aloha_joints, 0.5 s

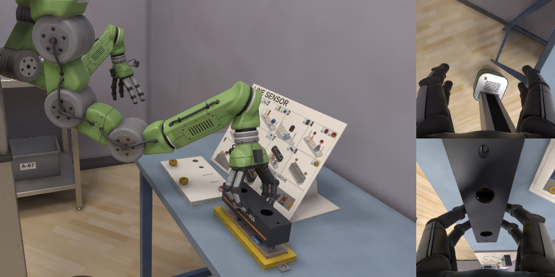R joints 35 2 48 72 108 139 86, 436 -542 89, -1 -37 -93, 100 -4 0, 51, tips 19 -33 146, 18 34 146, -18 34 146, -18 -33 146. L joints 31 -37 84 76 125 156 -164, 406 336 107, 19 -10 -98, 28 -95 15, 126, tips 18 74 147, 18 -74 147, -18 -74 147, -18 74 147. Torso joints 735. Base. Camera -91 -1220 598, 46 80 -38, 88 -47 6
[0.537, -0.650, 1.466, 1.327, 2.186, 2.714, -2.867, 1.00, 0.018, 0.074, 0.147, 0.018, -0.074, 0.147, -0.018, -0.074, 0.147, -0.018, 0.074, 0.147, 0.612, 0.032, 0.842, 1.255, 1.880, 2.426, 1.496, 0.41, 0.019, -0.033, 0.146, 0.018, 0.034, 0.146, -0.018, 0.034, 0.146, -0.018, -0.033, 0.146, 0.735, 0.000, 0.000, 0.000]

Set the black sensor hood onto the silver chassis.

[0.538, -0.650, 1.465, 1.327, 2.186, 2.714, -2.868, 1.00, 0.018, 0.074, 0.147, 0.018, -0.074, 0.147, -0.018, -0.074, 0.147, -0.018, 0.074, 0.147, 0.606, 0.033, 0.828, 1.261, 1.887, 2.414, 1.512, 0.29, 0.019, -0.007, 0.138, 0.018, -0.002, 0.133, -0.018, -0.003, 0.133, -0.018, 0.002, 0.133, 0.735, 0.000, 0.000, 0.000]
